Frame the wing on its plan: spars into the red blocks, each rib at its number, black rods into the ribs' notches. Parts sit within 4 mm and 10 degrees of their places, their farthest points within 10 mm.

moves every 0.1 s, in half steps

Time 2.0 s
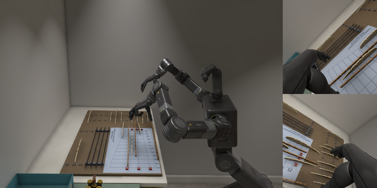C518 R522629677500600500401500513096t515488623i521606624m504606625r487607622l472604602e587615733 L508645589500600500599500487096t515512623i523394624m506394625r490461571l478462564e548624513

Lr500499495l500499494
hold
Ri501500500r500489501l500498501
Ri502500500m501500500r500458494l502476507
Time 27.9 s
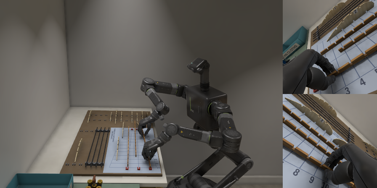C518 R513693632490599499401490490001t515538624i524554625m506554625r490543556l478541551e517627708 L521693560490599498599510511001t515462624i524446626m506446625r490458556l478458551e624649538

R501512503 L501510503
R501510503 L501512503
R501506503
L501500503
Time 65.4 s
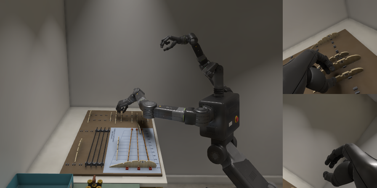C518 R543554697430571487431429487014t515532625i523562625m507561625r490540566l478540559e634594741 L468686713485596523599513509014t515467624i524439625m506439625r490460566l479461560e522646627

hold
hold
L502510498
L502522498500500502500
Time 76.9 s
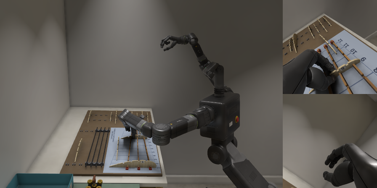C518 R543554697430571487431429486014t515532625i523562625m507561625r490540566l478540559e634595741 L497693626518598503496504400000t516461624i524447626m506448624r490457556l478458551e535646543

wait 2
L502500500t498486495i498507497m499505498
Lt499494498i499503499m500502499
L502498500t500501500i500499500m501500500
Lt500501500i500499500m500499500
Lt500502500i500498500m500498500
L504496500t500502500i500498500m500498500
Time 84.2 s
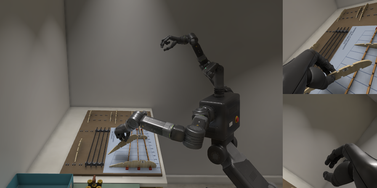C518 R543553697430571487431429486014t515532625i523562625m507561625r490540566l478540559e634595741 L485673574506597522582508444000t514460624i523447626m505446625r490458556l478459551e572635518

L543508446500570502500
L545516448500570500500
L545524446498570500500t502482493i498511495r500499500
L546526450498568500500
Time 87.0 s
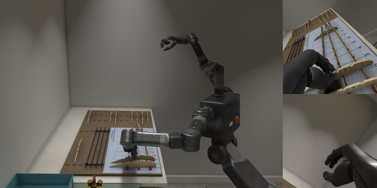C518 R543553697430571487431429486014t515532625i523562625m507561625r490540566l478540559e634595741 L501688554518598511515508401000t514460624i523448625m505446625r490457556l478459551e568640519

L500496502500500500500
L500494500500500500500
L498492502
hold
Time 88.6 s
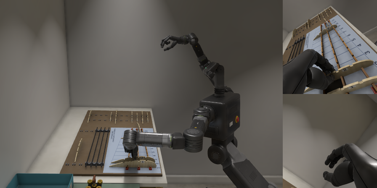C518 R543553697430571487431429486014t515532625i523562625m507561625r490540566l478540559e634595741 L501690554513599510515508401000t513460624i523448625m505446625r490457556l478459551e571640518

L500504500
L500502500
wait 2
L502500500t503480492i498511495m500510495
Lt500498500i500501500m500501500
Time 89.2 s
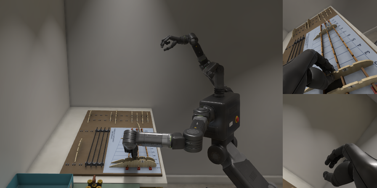C518 R543553697430571487431429486014t515532625i523562625m507561625r490540566l478540559e634595741 L501689554513599510515507401000t513460624i523448625m505446625r490457556l478459551e571640518

Lt500501500i500499500m500499500
L502498500t500501500i499499500m500499500
Lt500501499i499498499m500498499
L502496502t500502499i500498499m500498499
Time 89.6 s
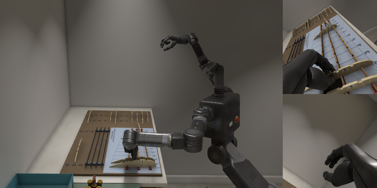C518 R543553697430571487431429486014t515532625i523562625m507561625r490540566l478540559e634595741 L501689554513599509515507401003t513462624i523446626m505444626r490457556l478459551e571640518

L502494502t501506500i500492500m500494500r500502502l500501502
L500492502i501493500m501495500r500501504l500502505
L502486502t501503501m501497500r500503505l500501504
L500478502i501499500r500501506
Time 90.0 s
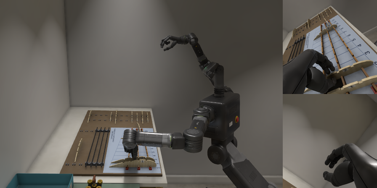C518 R543553697430571487431429486014t515532625i523562625m507561625r490540566l478540559e634595741 L501688554513599509515507401014t514468624i523438625m505439625r490459560l478460555e571640518

L492460506500496500500t501500500m501500500l501500502
L476446510500488500500r500499503
L442446521500470498500r500500502l500500502
L408456529500454498500r500500502l500500502
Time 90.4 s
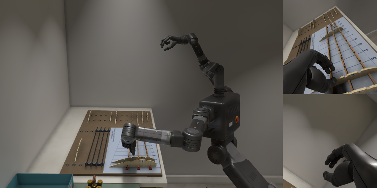C518 R543553697430571487431429486014t515532625i523562625m507561625r490540566l478540559e634595741 L496680556513599510523507403014t515468624i524438625m506439625r490459565l479460557e568639519

L384470539500442498500
L374476543502436498500l500500502
L374482543502436498500
L374486541502436498500
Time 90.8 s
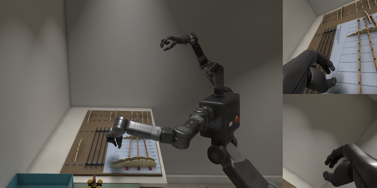C518 R543554697430571487431429486014t515532625i523562625m507561625r490540566l478540559e634595741 L477676562511598515555507417014t515468624i524438625m506439625r490460566l478460559e556639525

L374492541502434500500l501501500
L372498541502434500500
L372502541502434500500
L372508543502434500500
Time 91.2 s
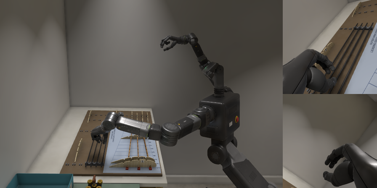C518 R543554697430571487431429486014t515532625i523562625m507561625r490540566l478540559e634595741 L449675571504598521587506451014t515468624i524438625m506439625r490460566l479461559e542641535

L374512543502434502500
L376516541502436502500e425506595
L384516539500440502500
L400514533500448502500
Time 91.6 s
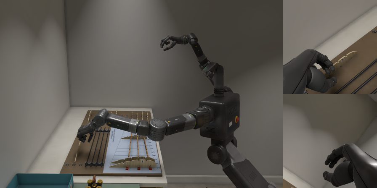C518 R543554697431571487431429486014t515532625i523562625m507561625r490540566l478540559e634595741 L425679579496597523599506489014t515468624i524438625m506439625r490460566l479461559e528643552

L434520523500464502500
L464526510500478502500
L488518500
hold
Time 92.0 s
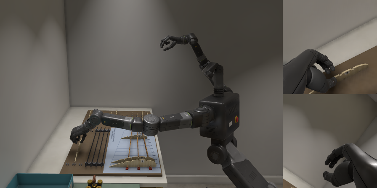C518 R543554697431571487431429487014t515532625i523562625m507561625r490540566l478540559e634595741 L416683582492597522600506507014t515468624i524438625m506439625r490460566l479461559e522643564

hold
L504498502
hold
L504504502
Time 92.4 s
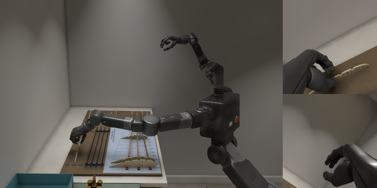C518 R543554697431571487431429486014t515532625i523562625m507561625r490540566l478540559e634595741 L416684582492597522600507507014t515468624i524438625m506439625r490460566l479461559e522643564

L504516502
L504526500
L504530500
L504522500
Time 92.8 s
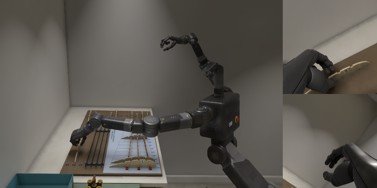C518 R543554697431571487431429486014t515532625i523562625m507561625r490540566l478540559e634595741 L416688582492597522600507507014t515468624i524438625m506439625r490460566l479461559e522645564

L504512502
hold
hold
hold
hold
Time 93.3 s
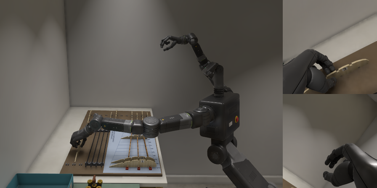C518 R543554697431571487431429486014t515532625i523562625m507561625r490540566l478540559e634595741 L416690582492597522600507507014t515468624i524438625m506439625r490460566l479461559e522646564

Lt500498500i500503500m500503500
Lt500496500i500505500m500505500
Lt500496500i500505500m500505500
Lt500496500i500505500m500505500
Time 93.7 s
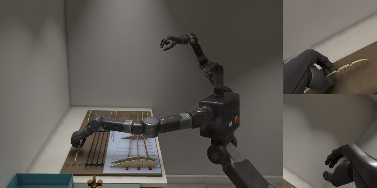C518 R543554697431571487431429486014t515532625i523562625m507561625r490540566l478540559e634595741 L416690582492597522600507507006t515464624i524443625m506444625r490460566l479461559e522646564

Lt500496500i500505500m500505500
Lt500496500i500506500m500505500
L504496500t500498499i499502499m500501499
L504496500t501491497i498504498m499503498r500500498l500499499
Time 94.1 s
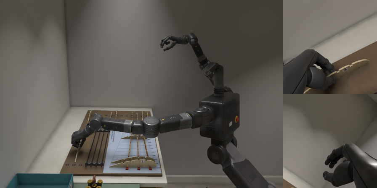C518 R543554697430571487431429486014t515532625i523562625m507561625r490540566l478540559e634595741 L416690582492597522600507507001t515463624i524447626m507446625r490460566l479461559e522646564

Lt502483494i498506497m499506496r500500497l500500497
Lt502482493i498508497m499508496l501500497
L504494500i498509496m500509495r500500497l501500497
L504486500r500500497
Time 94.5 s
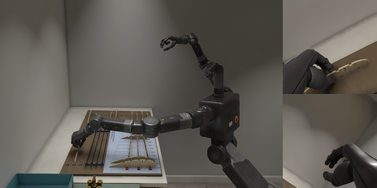C518 R543554697431571487431429486014t515532625i523562625m507561625r490540566l478540559e634595741 L416690582492597522600507507000t515461624i523447625m507447625r490460562l479461556e522646564

L504476500m499509496r500500497l500500498
L504468500r500500497l500500498
L504468502
L504476502r500499497l500499498
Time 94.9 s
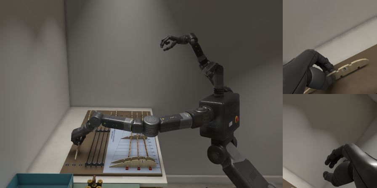C518 R543554697431571487431429486014t515532625i523562625m507561625r490540566l478540559e634595741 L416686582492597522600507507000t515461624i523447625m506447625r491460559l479461554e522645564

hold
hold
L502496500r499499499l500499499
hold
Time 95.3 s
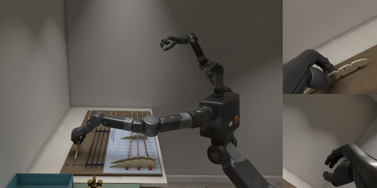C518 R543554697431571487431429486014t515532625i523562625m507561625r490540566l478540559e634595741 L416685582492597522600507507000t515461624i523447625m506447625r490459557l479459552e522644564

hold
Lr500499499l500499499
hold
L506494500
L520490496500508500500
L540482490498520500500
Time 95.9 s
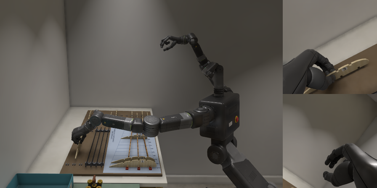C518 R543554697431571487431429487014t515532625i523562625m507561625r490540566l478540559e634595741 L417684582493597522600507504000t515461624i523447625m506447625r490458556l478458551e523644563

L570470481500536500500
L594460475500550500500
L614454471500562500500
L624454471500568500500
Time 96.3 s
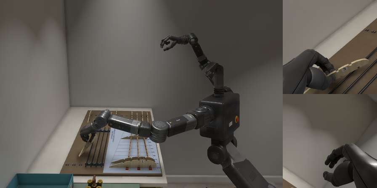C518 R543553696430571487431429486014t515532625i523562625m507561625r490540566l478540559e634595741 L435677577499598522596507472000t515461624i523447625m506447625r490458556l478458551e532643546

L630460473500572500500
L634468473500574500500
L634480475500574498500t501483494r500499500
L632490475502572498500
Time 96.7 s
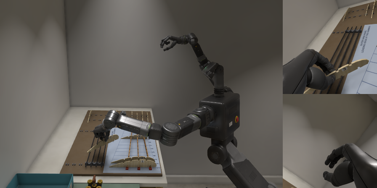C518 R543554697431571487431429487014t515532625i523562625m507561625r490540566l478540559e634595741 L456673572508598520577507436000t515461624i523447625m506447625r490457556l478458551e545640533

L636506477502574498500e556490457
L636518477502572498500e556496461
L636526479500572498500e556502465
L632530479500570498500e554498469
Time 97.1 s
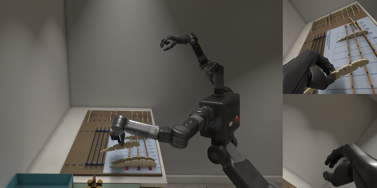C518 R543554697431571487431429486014t515532625i523562625m507561625r490540566l478540559e634595741 L482676568516598514540507409000t515461624i523447625m506447625r490457556l478458551e556639525

L616530483500560498500
L594530487502548498500
L562530491500532498500
L532528496500518500500
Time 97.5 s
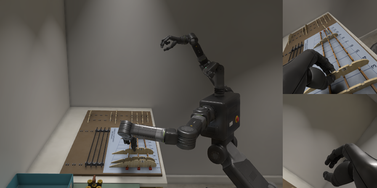C518 R543554697430571487431429486014t515532625i523562625m507561625r490540566l478540559e634594741 L500682564520598508507507400000t515461624i523447625m506447625r490457556l478458551e564638521

L512518498
L504508502
hold
hold
Lt501483493i499508497
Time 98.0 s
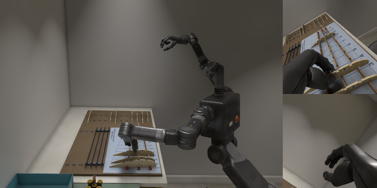C518 R543554697430571487431429486014t515532625i523562625m507561625r490540566l478540559e634594741 L501684564520598508506507400000t515461624i523447625m506447625r490457556l478458551e564638521

hold
L500498500
L498500502502498498500
L498504502
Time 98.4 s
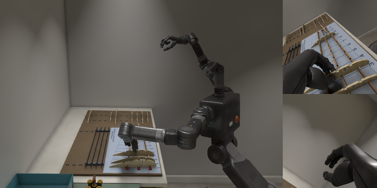C518 R543554697430571487431429486014t515532625i523562625m507561625r490540566l478540559e634594741 L501685564520598508506507400000t515461624i524447625m506447625r490457556l478458551e564638521

L498508502502498496500
L498510500
L500510500500500496500
L500508500
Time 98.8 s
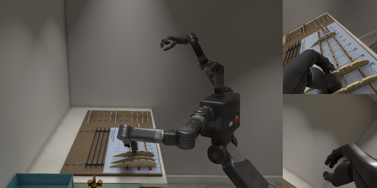C518 R543553697430571487431429486014t515532625i523562625m507561625r490540566l478540559e634594741 L501686564523597509507508401000t515461624i524447625m506447625r490457556l478458551e563638522

L500510500500500496500
L500512502
L502510502500500500500
L502510502500500504500
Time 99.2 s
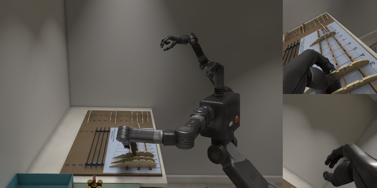C518 R543553697430571487431429486014t515532625i523562625m507561625r490540566l478540559e634594741 L500688565524597509507508401000t515461624i524447625m506447625r490457556l478458551e562638522

L504514500500500506500
L504514500
L504514500498500504500
L502516500
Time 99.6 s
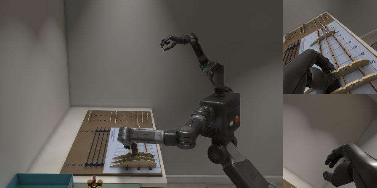C518 R543554697430571487431429486014t515532625i523562625m507561625r490540566l478540559e634594741 L500689565521597510507508401000t515460624i524447625m506447625r490457556l478458551e563638521

L502512500
L502498500500500500500
hold
hold
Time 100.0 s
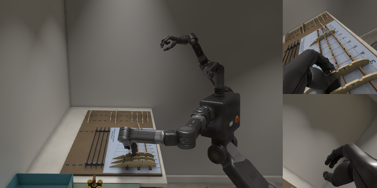C518 R543554697430571487431429486014t515532625i523562625m507561625r490540566l478540559e634594741 L500690564521597509507508401000t515460624i525447625m506447625r490457556l478458551e563638521

hold
hold
hold
L502498500t502477490i496512495m499513493
